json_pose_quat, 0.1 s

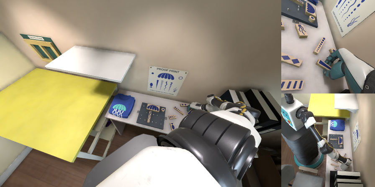R 127 -656 18, 0 -1 -100, 99 10 0, 16, tips 15 29 125, 23 61 125, 7 60 126, -10 40 66, -21 39 60. Base. Head -34 52. Camera 55 -50 806, 51 -35 -79, -57 -82 0
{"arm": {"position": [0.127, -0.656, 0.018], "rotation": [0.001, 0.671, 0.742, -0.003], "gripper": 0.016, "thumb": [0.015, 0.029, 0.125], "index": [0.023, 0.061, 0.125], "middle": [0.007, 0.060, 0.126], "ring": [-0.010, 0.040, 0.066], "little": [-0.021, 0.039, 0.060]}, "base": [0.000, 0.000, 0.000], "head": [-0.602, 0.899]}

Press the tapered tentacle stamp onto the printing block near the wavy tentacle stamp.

{"arm": {"position": [0.127, -0.656, 0.021], "gripper": 0.000, "thumb": [0.016, 0.045, 0.121], "index": [0.023, 0.053, 0.123], "middle": [0.006, 0.057, 0.124], "ring": [-0.010, 0.041, 0.063], "little": [-0.020, 0.039, 0.057]}, "head": [-0.599, 0.899]}
